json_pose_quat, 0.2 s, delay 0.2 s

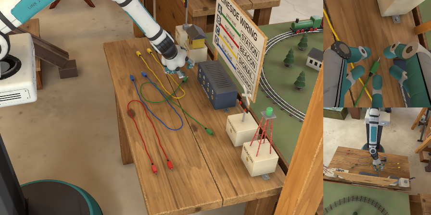R 732 157 71, 45 42 -79, 47 -86 -19, 44, tips 0 -30 146, 29 -9 146, 18 24 146, -17 25 147, -29 -10 146. Base. Camera 293 -1124 997, 20 73 -65, 96 -27 0
{"arm": {"position": [0.732, 0.157, 0.071], "rotation": [0.166, -0.923, -0.204, -0.280], "gripper": 0.044, "thumb": [0.000, -0.030, 0.146], "index": [0.029, -0.009, 0.146], "middle": [0.018, 0.024, 0.146], "ring": [-0.017, 0.025, 0.147], "little": [-0.029, -0.010, 0.146]}, "base": [0.000, 0.000, 0.000]}

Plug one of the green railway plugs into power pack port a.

{"arm": {"position": [0.742, 0.152, 0.053], "rotation": [0.167, -0.923, -0.208, -0.278]}}
